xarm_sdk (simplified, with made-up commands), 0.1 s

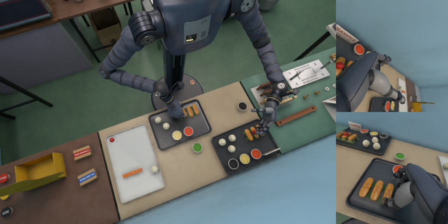R 356 -129 79, 1 46 -89, 100 -5 -2, 36, tips 15 12 125, 15 82 126, 6 44 74, -10 40 66, -21 39 59. L 570 152 222, 4 -99 9, -93 0 36, 96, tips 15 12 123, 21 -106 124, 4 -106 125, -13 -107 122, -28 -104 102. Base. Camera 620 -319 1041, -29 10 -95, 36 93 -1
right.set_servo_cartesian([355.7, -129.5, 79.3, -178.9, -27.3, 86.6])
right.set_gripper_position(315)
right.move_thumb(15.2, 12.2, 124.5)
right.move_index(15.0, 81.7, 125.6)
right.move_middle(6.5, 43.8, 73.9)
right.move_ring(-9.6, 40.3, 65.7)
right.move_little(-21.3, 38.8, 59.1)
left.set_servo_cartesian([570.0, 152.2, 222.0, 75.5, -68.0, 15.7])
left.set_gripper_position(850)
left.move_thumb(15.0, 12.0, 123.1)
left.move_index(21.1, -105.7, 124.2)
left.move_middle(4.0, -106.2, 125.3)
left.move_ring(-12.6, -106.9, 121.5)
left.move_little(-28.1, -104.4, 102.2)
base.move(0.0, 0.0, 0.0)

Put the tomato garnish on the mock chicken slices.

right.set_servo_cartesian([356.0, -181.8, 84.5, -175.5, -21.0, 80.7])
right.set_gripper_position(194)
right.move_thumb(15.2, 21.2, 124.5)
right.move_index(15.0, 69.7, 125.6)
right.move_middle(6.5, 43.8, 74.0)
right.move_little(-21.0, 38.8, 59.2)
left.set_servo_cartesian([570.0, 152.1, 222.0, 75.6, -68.0, 15.6])
